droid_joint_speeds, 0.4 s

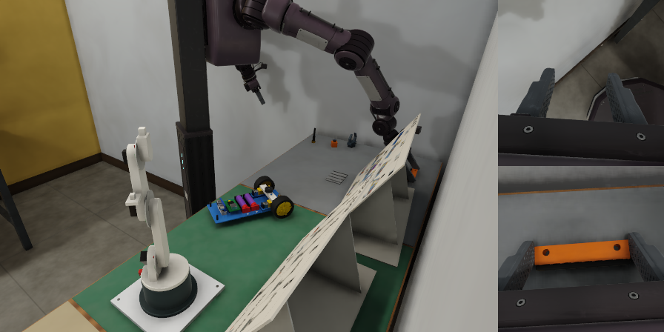R joints 65 40 -114 54 -36 -33 -16, 583 -482 18, 35 -53 -77, -83 -55 0, 95. L joints 48 88 -106 141 -7 -48 -99, 302 237 145, 46 -7 -89, -25 -97 -6, 53. Torso joints 837. Base. Camera -366 -1146 546, 35 82 -45, 92 -40 0

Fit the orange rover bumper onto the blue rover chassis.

[0.00, -0.01, 0.00, -0.01, -0.01, 0.00, 0.00, 0.22, 0.00, 0.00, 0.00, 0.00, 0.00, 0.00, 0.00, 0.52, 0.000, 0.000, 0.000, 0.000]
